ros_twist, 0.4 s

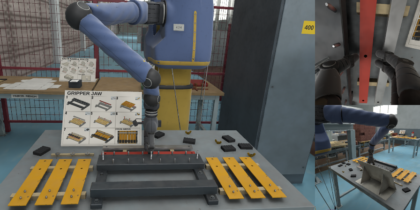R 639 -282 43, 0 0 -100, -100 7 0, 45, tips 0 -35 177, 15 32 178, -15 33 178. Base. Camera 1698 -451 607, -94 17 -30, 17 98 5

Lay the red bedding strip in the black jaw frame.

twist: {linear: {x: -0.015, y: 0.000, z: -0.006}, angular: {x: 0.00, y: 0.00, z: 0.00}}
gripper: {position: 0.052}
thumb: {thumb_x: 0.000, thumb_y: 0.000, thumb_z: 0.000}
index: {index_x: 0.000, index_y: 0.007, index_z: 0.000}
middle: {middle_x: 0.000, middle_y: 0.003, middle_z: 0.001}
cmd_vel: {linear: {x: 0.000, y: 0.000}, angular: {z: 0.000}}
